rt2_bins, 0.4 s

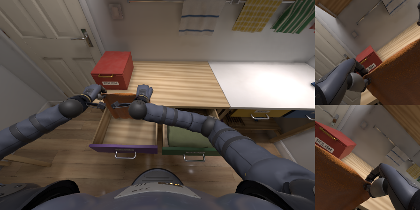R 537 81 288, 47 -1 -88, 88 -3 47, 1, tips 14 42 123, 17 58 125, 4 58 125, -12 52 119, -27 54 109. L 542 305 285, 47 -2 -88, -88 3 -47, 0, tips 14 -44 122, 17 -60 126, 4 -56 124, -12 -48 119, -28 -53 109. Base. Head 0 52. Camera 125 0 731, 62 0 -79, 0 -100 0

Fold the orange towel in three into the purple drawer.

0 122 128 126 128 131 128 254 128 128 128 128 128 128 128 128 128 128 128 128 128 128 128 123 128 126 130 131 130 255 128 128 128 128 128 128 128 128 128 128 128 128 128 128 128 128 128 128 128 128
